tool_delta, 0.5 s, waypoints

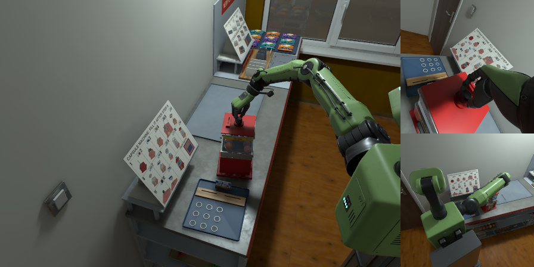R 173 872 1061, 0 100 0, -94 0 -34, 2, tips 0 36 124, 30 62 126, 7 44 70, -10 41 62. Base. Camera 1210, -1 67 74, 100 2 0

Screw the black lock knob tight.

R499500499499500501498t514504499i491495498m500500499r500500500 B500500499
